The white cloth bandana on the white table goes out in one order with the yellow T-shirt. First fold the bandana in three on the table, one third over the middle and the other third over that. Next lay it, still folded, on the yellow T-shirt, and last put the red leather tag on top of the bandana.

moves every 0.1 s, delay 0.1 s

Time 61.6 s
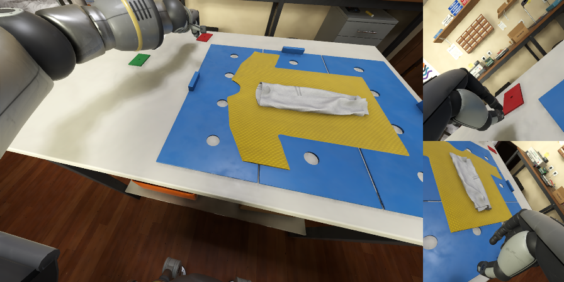C557 R626536276500600500461500592017t512518605i513560605m505537562r492534555l482533550e624523186 L487561419511585551481552417000t512466604i515457606m505463557r492465551l482466547e436529312 E512557

L506505522505499499500
L504505515505499499500
L502503507
L500501502501500500500
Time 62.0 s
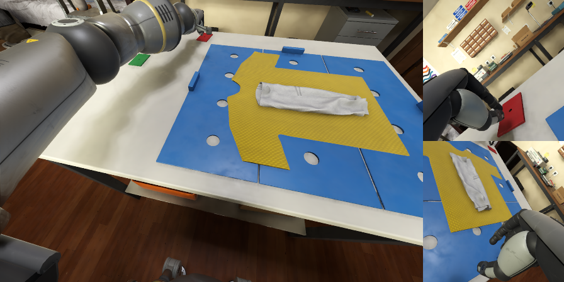C557 R626536276500600500461500592017t512518605i513560605m505537562r492534555l482533550e624523186 L490563427512582556483557420000t512466604i514457606m505463557r492465551l482466547e447532313 E512557

hold
hold
L501504502
L501507504
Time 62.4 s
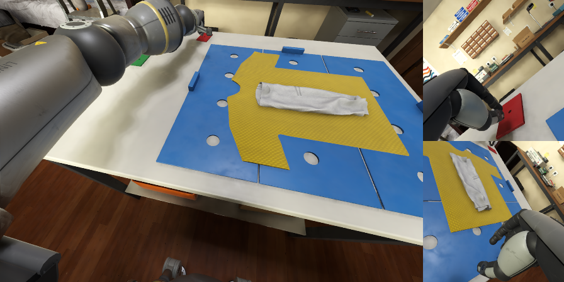C557 R626536276500600500461500592017t512518605i513560605m505537562r492534555l482533550e624523186 L490564428512582556483558420000t512466604i514457606m505463557r492465551l482466547e449532313 E512557

L501509504
L500508502
L500507501
L500505500
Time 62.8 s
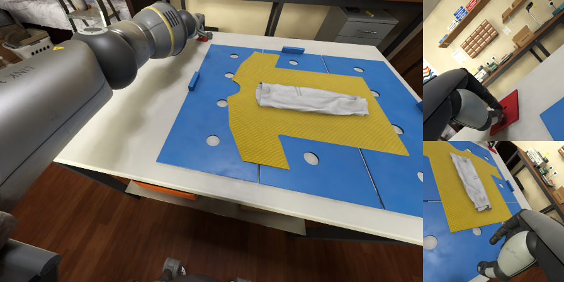C557 R626536276500600500461500592017t512518605i513560605m505537562r492534555l482533550e624523186 L490567429512582556483558420000t512466604i514457606m505463557r492465551l482466547e453534313 E512557

L500503499
L498502497
L497502494499500500500
L495501490e472496501
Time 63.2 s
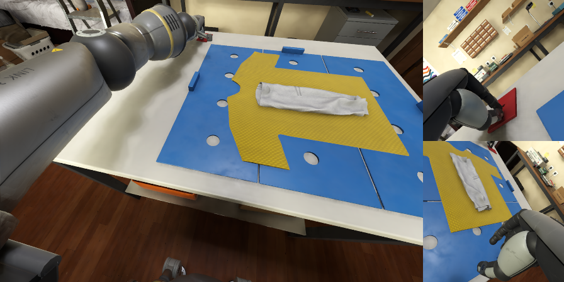C557 R626536276500600500461500592017t512518605i513560605m505537562r492534555l482533550e624523186 L490568427512582556483557420000t512464603i514456606m505463557r492465551l482466547e449535313 E512557

L494501487498500501500
L494501486
L497501491
hold
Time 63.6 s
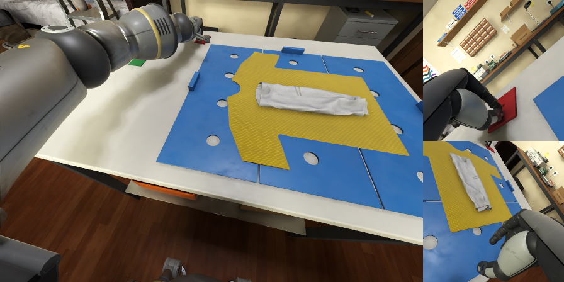C557 R626536276500600500461500592017t512518605i513560605m505537562r492534555l482533550e624523186 L488568422512583555482556419000t512464603i514456606m505463557r492465551l482466547e438533313 E512557

hold
Lt500497499i501506498
L499501499t501499499i501504498m500500499r500500499l500500499
L497501495498500500500
L494501491497500500500
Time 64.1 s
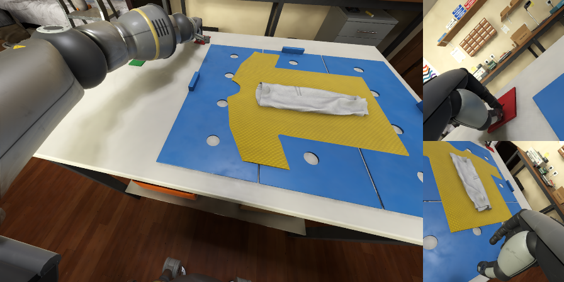C557 R626536276500600500461500592017t512518605i513560605m505537562r492534555l482533550e624523186 L487568421512583554482555418000t512464602i515456605m505463557r492465551l482466546e437533312 E512557

L492501484497500501500
L489501478497500501500i500503499
L486501472496500501500t499509502i499497501m500500506r500501505l500501504
L484501468496500501500t500505502i500499501
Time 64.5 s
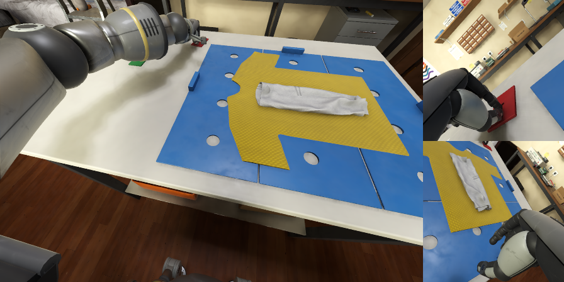C557 R626536276500600500461500592017t512518605i513560605m505537562r492534555l482533550e624523186 L483568414511586551482552416000t513464602i515455605m505463557r492465550l482466546e424532310 E512557

L485501465497500500500i500501500e462495487
L485502464497500500500
L486502464496500501500t499503501
L486501464496500501500
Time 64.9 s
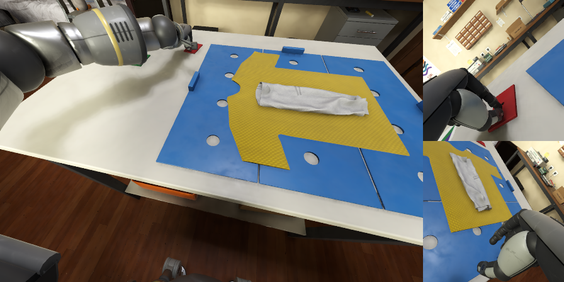C557 R626536276500600500461500592017t512518605i513560605m505537562r492534555l482533550e624523186 L476567397510588546481547414000t513464602i514454606m505463562r492466555l482467550e409530303 E512557

L487502464496500501500i500502500
L488502464496500501500t500503502e474494483
L489502464496500501500e477493484
L490501466496500501500t500503502i500503499
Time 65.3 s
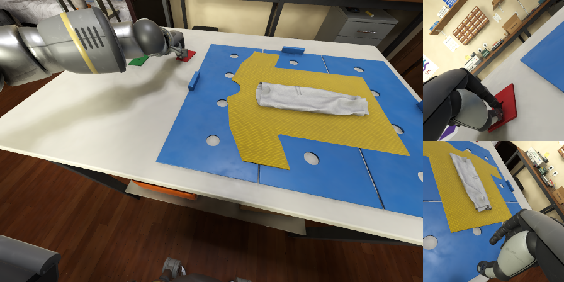C557 R626536276500600500461500592017t512518605i513560605m505537562r492534555l482533550e624523186 L471567382508590542481543412000t513464603i514454606m505463562r492466555l482467550e398529297 E512557

L492502470496500500500t500501501
L494502476496501500500t500503500i501505498
L496503482496501501500t501498498i502511496m500500498r500500499l500500499
L497502488496500501500t501493496i502516493m500500497r500500497l501500498
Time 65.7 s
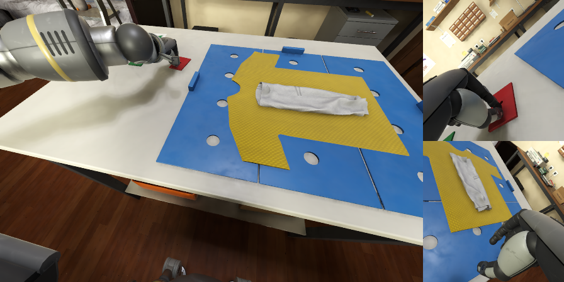C557 R626536276500600500461500592017t512518605i513560605m505537562r492534555l482533550e624523186 L468568371508592538480539410000t513463603i514455606m505463562r492466555l482467550e392528291 E512557

L499502494t501491496i502516493
Lt500501500i499507497m500500497r500500498l501499498
Lt500503501i497503499r500500498l500500498
Lt500509502i499498501m500500503r500500503l500500503
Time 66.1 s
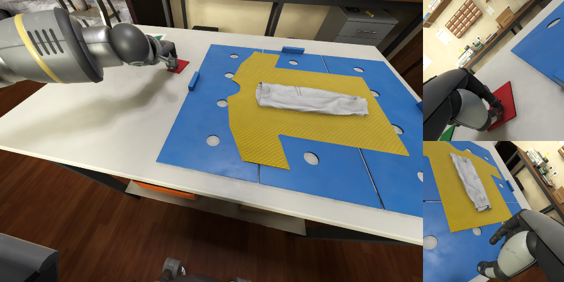C557 R626536276500600500461500592017t512518605i513560605m505537562r492534555l482533550e624523186 L468568369508593536480536409000t511463602i515457605m505463559r492466552l483466547e391528291 E512557

Lt501505502i500499500
L500501501
L500496501500502501500i500501500l500500501
L500491501499504501500t501508502i500496500
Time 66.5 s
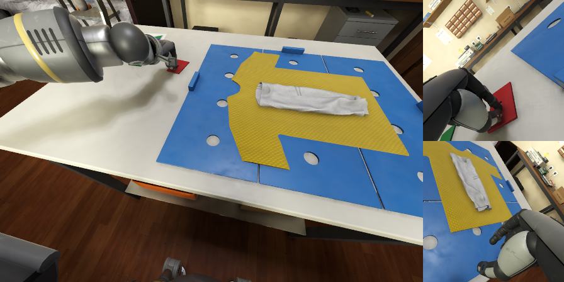C557 R626536276500600500461500592017t512518605i513560605m505537562r492534555l482533550e624523186 L468568369507593535480536409000t512465602i515455606m505463562r492466555l482467550e391527291 E512557

L500487501499510502500t500511502i498492500
L500487501498515503500t500511501i498489499e495487495
L499492501497518504500t500510500i499488499e496487496
L499497501497518504500t500510500i499488500e497490497
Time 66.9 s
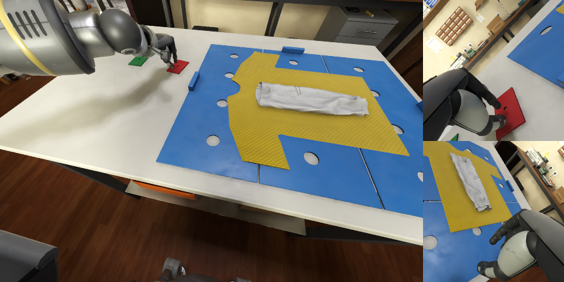C557 R626536276500600500461500592017t512518605i513560605m505537562r492534555l482533550e624523186 L468563369510595531460532414012t512478604i513444606m505463562r492466555l482467550e389523289 E512557

L500501501498518504500t500510500i499489500
L500500501498518504500t500511500i499489500
L500499500498518504500t500511500i500489499
L500500501498519504500t500511500i500489499
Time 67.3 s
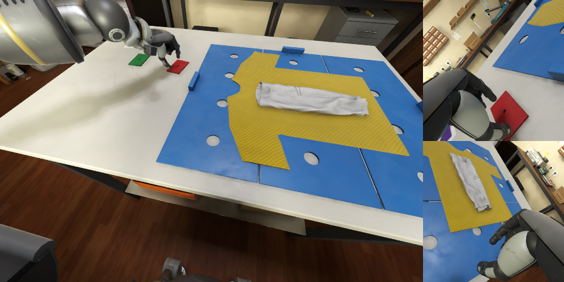C557 R626536276500600500461500592017t512518605i513560605m505537562r492534555l482533550e624523186 L467563369511596526440527425029t512489604i512432606m505463562r492466555l482467550e389521289 E512557

L500500501497519504500t500511500i500490500
L500500501497518504500t500511500i500490500
L501500502498518504500t500511499i500490499
L502501503498519504500t501509498i501491498e510501509
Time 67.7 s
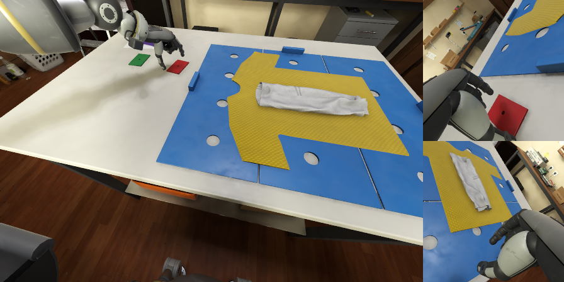C557 R626536276500600500461500592017t512518605i513560605m505537562r492534555l482533550e624523186 L467563370511598519419520445053t512505604i512416605m505463562r492466555l482467550e392521291 E512557

L501500504497519504500t501506499
L502499504497519504500
L502500504498518504500t500501500
L502500505498518504500
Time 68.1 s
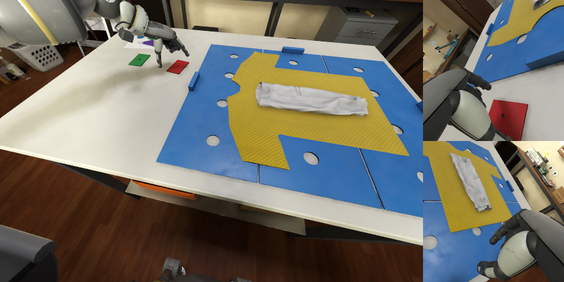C557 R626536276500600500461500592017t512518605i513560605m505537562r492534555l482533550e624523186 L468563371510599512407514465061t513511603i513411604m505463562r492466555l482467550e398522296 E512557

L501500505498518504500
L501500504498518504500
L501501504498518504500
L502501503498518504500e526497516
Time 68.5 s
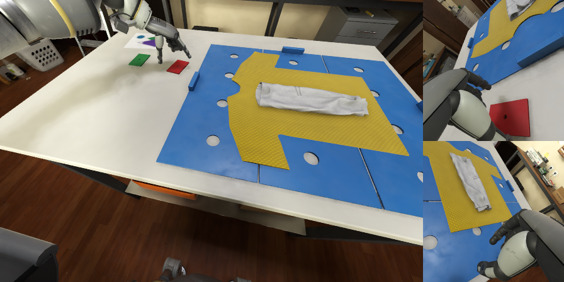C557 R626536276500600500461500592017t512518605i513560605m505537562r492534555l482533550e624523186 L468563373507600507400507494061t513510603i513411604m505463562r492466555l482467550e407523302 E512557

L502503503497518504500
L501504502498518504500
L501504501498518504500
L500502501498517504500
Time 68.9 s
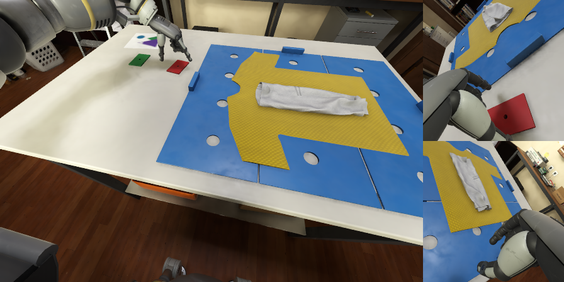C557 R626536276500600500461500592017t512518605i513560605m505537562r492534555l482533550e624523186 L469564374503600503402502517061t513510603i513411604m505463562r492466555l482467550e418523308 E512557

L500500500498511503500
hold
hold
hold
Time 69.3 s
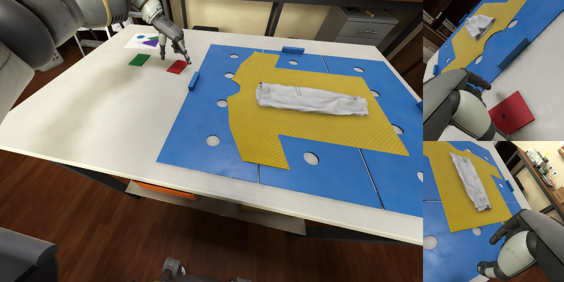C557 R626536276500600500461500592017t512518605i513560605m505537562r492534555l482533550e624523186 L469564374500600500405500530061t513510603i513411604m505463562r492466555l482467550e424523310 E512557

hold
hold
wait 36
L501503501500501500500t500493501i500508501
L501506501500502500500t500491500i500510499
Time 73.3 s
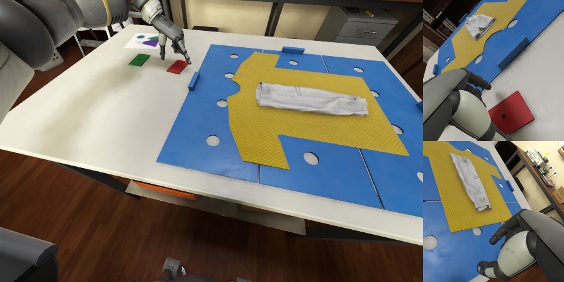C557 R626536276500600500461500592017t512518605i513560605m505537562r492534555l482533550e624523186 L469565374500600500405500530058t513509604i513413604m505463562r492466555l482467550e424523310 E512557

L501510501500503500500t500492498i500509497
L500511502t500494495i500506494
L500510502500502500500t500495494
L501509501500503500500t500496500i500503500
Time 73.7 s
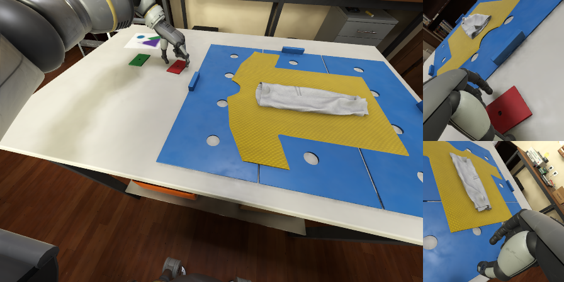C557 R626536276500600500461500592017t512518605i513560605m505537562r492534555l482533550e624523186 L469569374500600500406500533042t513498600i513424599m505463562r492466555l482467550e427525311 E512557

L501507501500503500500t499499498i499500499
L500505501500502500500t498500498
L500507501500501500500t498500498
L500508500t499499498i500501498
